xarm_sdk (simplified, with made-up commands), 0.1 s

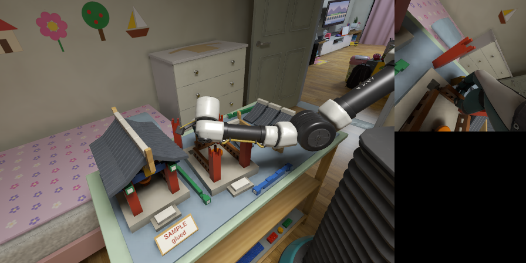R 600 -300 86, -22 -18 -96, 54 -84 3, 7, tips 15 35 124, 24 57 125, 6 58 125, -10 43 56, -22 42 51. Base. Camera 541 341 545, 11 -83 -55, -99 -8 -7
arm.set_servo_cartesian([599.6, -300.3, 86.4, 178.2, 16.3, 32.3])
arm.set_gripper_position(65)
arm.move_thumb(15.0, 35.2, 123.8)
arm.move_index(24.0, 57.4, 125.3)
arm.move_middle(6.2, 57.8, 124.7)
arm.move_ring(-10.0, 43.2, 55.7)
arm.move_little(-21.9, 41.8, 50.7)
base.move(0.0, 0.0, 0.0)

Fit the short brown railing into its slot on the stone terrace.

arm.set_servo_cartesian([597.9, -302.2, 82.3, 178.5, 13.5, 32.3])
arm.set_gripper_position(0)
arm.move_thumb(17.1, 55.0, 115.9)
arm.move_index(21.8, 47.2, 121.3)
arm.move_middle(5.5, 47.8, 120.0)
arm.move_ring(-10.1, 43.4, 55.6)
arm.move_little(-21.2, 41.0, 51.4)
